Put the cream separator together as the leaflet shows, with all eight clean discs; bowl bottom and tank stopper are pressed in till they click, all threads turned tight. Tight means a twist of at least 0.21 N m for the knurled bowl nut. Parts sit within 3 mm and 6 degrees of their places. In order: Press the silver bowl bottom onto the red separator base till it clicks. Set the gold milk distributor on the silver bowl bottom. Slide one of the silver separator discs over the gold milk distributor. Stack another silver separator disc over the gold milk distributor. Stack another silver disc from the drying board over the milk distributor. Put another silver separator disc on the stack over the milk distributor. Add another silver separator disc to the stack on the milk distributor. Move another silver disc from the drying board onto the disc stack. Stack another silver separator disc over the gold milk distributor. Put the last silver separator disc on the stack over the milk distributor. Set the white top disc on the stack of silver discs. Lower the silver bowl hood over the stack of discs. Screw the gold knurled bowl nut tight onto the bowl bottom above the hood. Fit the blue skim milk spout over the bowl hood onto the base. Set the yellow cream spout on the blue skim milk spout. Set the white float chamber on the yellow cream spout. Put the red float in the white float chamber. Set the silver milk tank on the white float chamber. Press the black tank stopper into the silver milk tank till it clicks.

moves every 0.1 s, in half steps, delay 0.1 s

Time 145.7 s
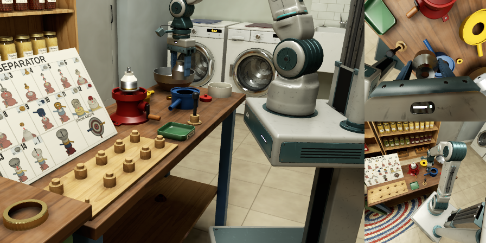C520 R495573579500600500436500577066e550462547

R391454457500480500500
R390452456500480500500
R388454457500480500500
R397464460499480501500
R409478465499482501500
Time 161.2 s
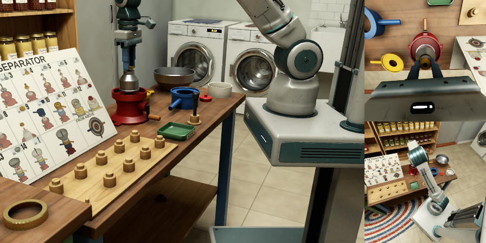C520 R456568564500600500464500407029e517477517

hold
hold
R497502500
R497502500500488500500
R497500497501452499500
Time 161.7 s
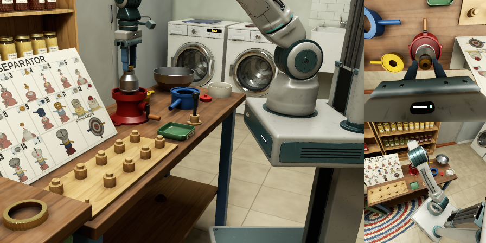C520 R456568564499600500466499406040e517477517

R496498496500416497500
R496498499499394499500
R496502502499388499500
R496502502499386499500
R496502499499386499500
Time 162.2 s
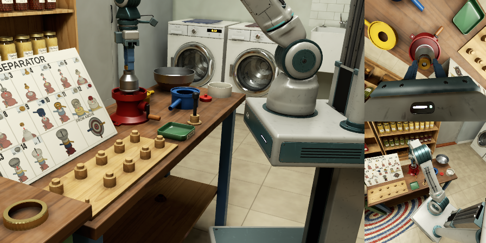C520 R456568563500600500553500415040e519475523

R497502500499386499500
R497504500499386499500
R496502502499388499500
R496502502497388500500
R499502501497386500500
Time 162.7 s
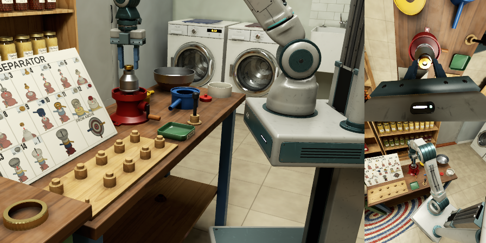C520 R456568563500600500600500501040e522473530

R499504501499386499500
R497504500500386500500
R496504502499386499500
R497502500499386499500
R496502502499386499500
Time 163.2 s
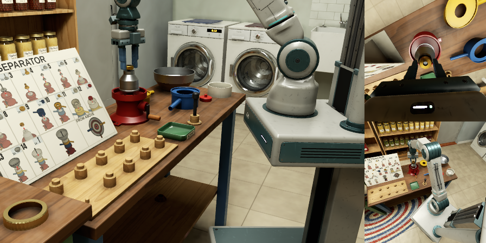C520 R456568563500600500550500586040e525473537

R497502500499386499500
R499504501499386499500
R497504500497386500500
R497504500497386500500
R496502502500386500500
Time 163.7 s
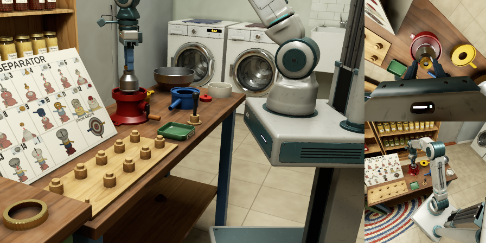C520 R456568563500600500452500588040e527473544

R496502502500386500500
R497502500499388499500
R499504501499388499500e537486530
R497504500497386500500
R496502502497386500500
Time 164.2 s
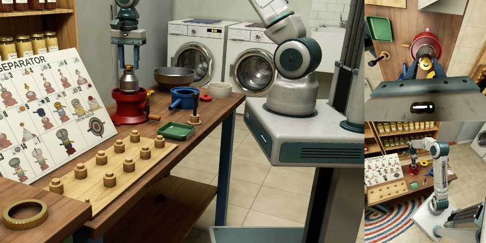C520 R456568563500600500400500504040e529475552

R496502502499386501500
R497502500499386501500
R497504500499386499500
R497504500499390499500
R494502500499402501500
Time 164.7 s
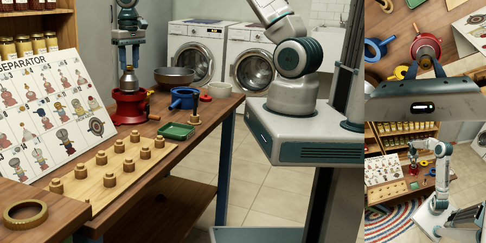C520 R456568563500600500444500417040e531477560

R497502500499420501500
R497502500500454500500
hold
R496502502500498500500
hold
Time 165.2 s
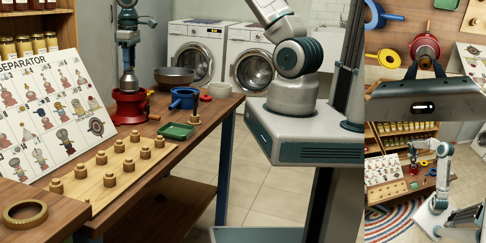C520 R456567563500600500479500402040e532479563

hold
R497502500500500500487
hold
hold
R497504500499502499495
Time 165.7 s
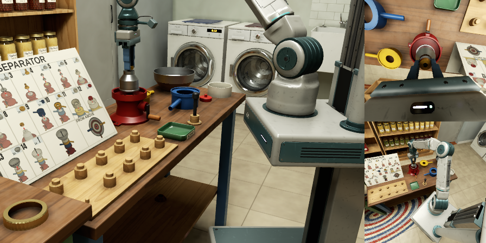C520 R456567563500600500479500402030e532479563

R497504500500510500500
R496504499500544500500
R494502500500582500500
R494502500501604499500
R496502502501612499500
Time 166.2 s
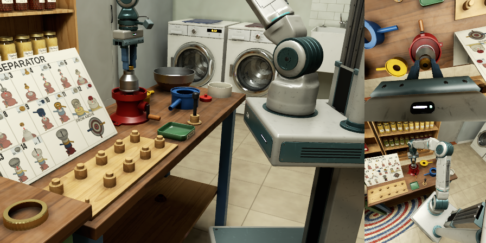C520 R456567563500600500435500424029e531477559

R496502502503614500500
R496502502503614500500
R497502503501614499500
R497502503501614499500
R499502501501614499500
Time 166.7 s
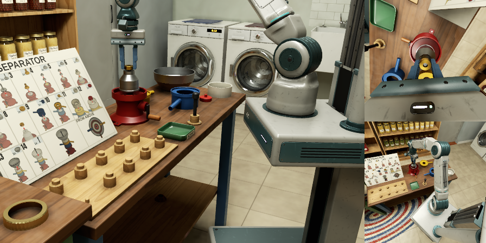C520 R456568563499600499401500517029e529474550

R499502501501614499500
R499502501503614497500
R500502500503614497500
R501502501501614499500
R501502501501614499500
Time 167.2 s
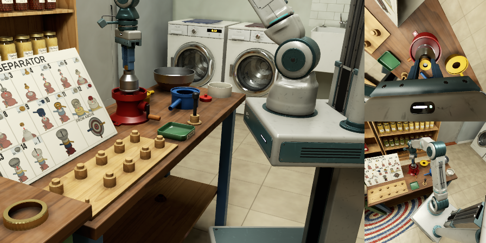C520 R455568563499600500463500593029e527473543

R501502499501614499500e521478473
R501502499501614499500
R503502497501614499500
R503500497501614499500
R501500496501614499500
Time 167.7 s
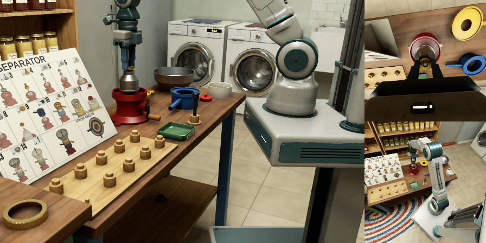C520 R455568564499600500561501579029e525473536

R500500494500614497500
R501500493500614497500
R501500493501614499500
R498500493500614500500
R498500493500614500500
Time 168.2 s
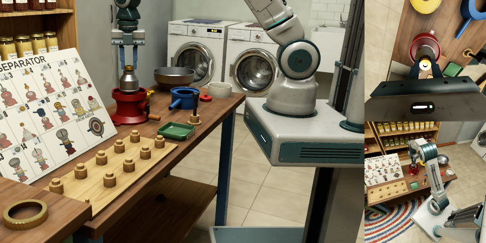C520 R456568564500600500599500488029e522473529

R497500492500614500500
R497500492500612500500
R495500493501612501500
R494498492501614501500
R494498492501614501500e518484473
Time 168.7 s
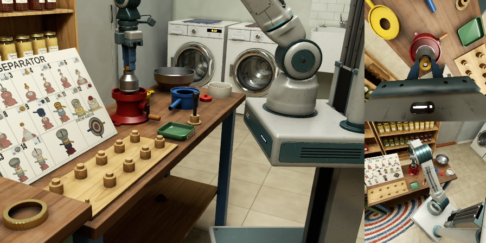C520 R456568564501600500541500409029e519475521

R493498493501610501500
R494498495501598501500
R494498495501580501500
R493498496501546501500
hold
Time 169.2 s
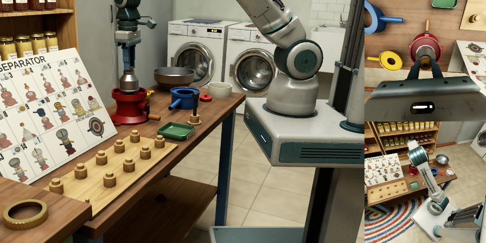C520 R456569564501600500466500406029e516477517

hold
R497504500500500500500
hold
hold
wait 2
R496504499500498500511
